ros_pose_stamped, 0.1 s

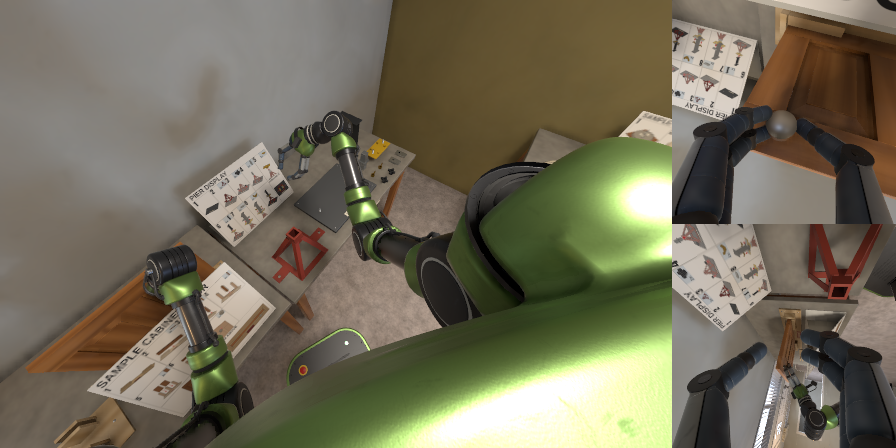R 676 -161 372, -1 63 -77, -91 -33 -27, 36, tips 0 -27 146, 12 26 146, -12 26 147. L 549 275 285, 63 8 -77, -40 89 -23, 22, tips 0 20 145, 12 -21 147, -12 -18 146. Base. Camera 93 -34 960, 45 -25 -86, -48 -88 0
right_pose: {position: {x: 0.6756, y: -0.1607, z: 0.3722}, orientation: {x: -0.796, y: 0.504, z: 0.182, w: 0.282}}
right_gripper: {position: 0.0360}
right_thumb: {thumb_x: 0.0000, thumb_y: -0.0272, thumb_z: 0.1458}
right_index: {index_x: 0.0115, index_y: 0.0259, index_z: 0.1463}
right_middle: {middle_x: -0.0115, middle_y: 0.0259, middle_z: 0.1467}
left_pose: {position: {x: 0.5494, y: 0.2749, z: 0.2853}, orientation: {x: -0.234, y: 0.911, z: -0.041, w: 0.338}}
left_gripper: {position: 0.0222}
left_thumb: {thumb_x: 0.0000, thumb_y: 0.0198, thumb_z: 0.1447}
left_index: {index_x: 0.0115, index_y: -0.0209, index_z: 0.1466}
left_middle: {middle_x: -0.0115, middle_y: -0.0181, middle_z: 0.1462}
base: {forward: 0.0000, left: 0.0000, turn_left: 0.000}

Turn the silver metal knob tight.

right_pose: {position: {x: 0.6757, y: -0.1606, z: 0.3723}, orientation: {x: -0.796, y: 0.504, z: 0.182, w: 0.282}}
right_gripper: {position: 0.0357}
right_thumb: {thumb_x: 0.0000, thumb_y: -0.0272, thumb_z: 0.1459}
right_index: {index_x: 0.0115, index_y: 0.0264, index_z: 0.1462}
right_middle: {middle_x: -0.0115, middle_y: 0.0264, middle_z: 0.1466}
left_pose: {position: {x: 0.5502, y: 0.2730, z: 0.2857}, orientation: {x: -0.161, y: 0.926, z: 0.177, w: 0.292}}
left_gripper: {position: 0.0068}
left_thumb: {thumb_x: 0.0000, thumb_y: 0.0120, thumb_z: 0.1417}
left_index: {index_x: 0.0115, index_y: -0.0101, index_z: 0.1436}
left_middle: {middle_x: -0.0115, middle_y: -0.0129, middle_z: 0.1446}
base: {forward: 0.0000, left: 0.0002, turn_left: 0.000}
